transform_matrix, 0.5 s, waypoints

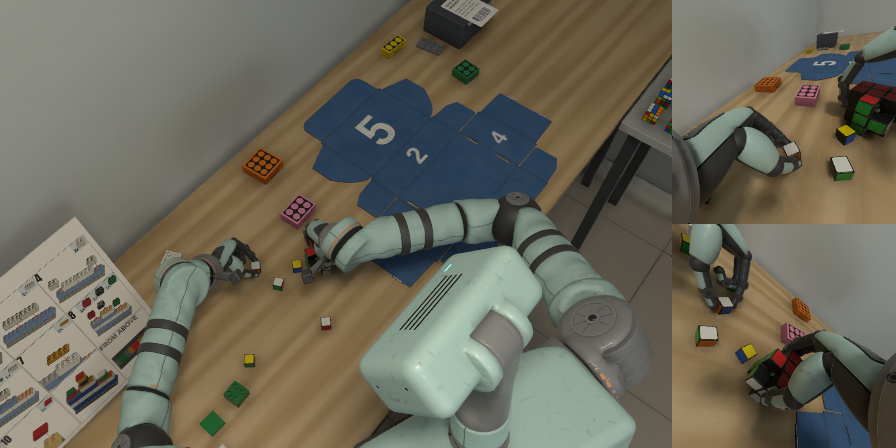R 552 -44 36, 2 -1 -100, 100 -7 2, 50, tips 12 7 104, 20 70 105, 5 70 105. L 601 75 16, -22 -54 -81, -92 38 0, 9, tips 13 -23 104, 13 -52 106, 5 -36 62. Base. Camera -49 246 1185, 47 -26 -84, -49 -87 -1
right matrix: 0.070 0.997 0.016 0.552 0.998 -0.070 -0.011 -0.044 -0.010 0.017 -1.000 0.036; gripper: 0.050; thumb: 0.012 0.007 0.104; index: 0.020 0.070 0.105; middle: 0.005 0.070 0.105
left matrix: -0.310 -0.925 -0.222 0.601 -0.754 0.381 -0.536 0.075 0.580 0.001 -0.815 0.016; gripper: 0.009; thumb: 0.013 -0.023 0.104; index: 0.013 -0.052 0.106; middle: 0.005 -0.036 0.062
base: 0.000 0.000 0.000

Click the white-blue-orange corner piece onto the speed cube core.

right matrix: 0.076 0.910 0.408 0.534 0.997 -0.061 -0.051 -0.043 -0.021 0.411 -0.911 0.042; gripper: 0.035; thumb: 0.015 0.049 0.091; index: 0.018 0.048 0.101; middle: 0.005 0.048 0.098
left matrix: -0.329 -0.921 -0.209 0.598 -0.770 0.389 -0.505 0.073 0.546 -0.005 -0.837 0.026; gripper: 0.000; thumb: 0.014 -0.034 0.101; index: 0.015 -0.041 0.101; middle: 0.005 -0.036 0.060
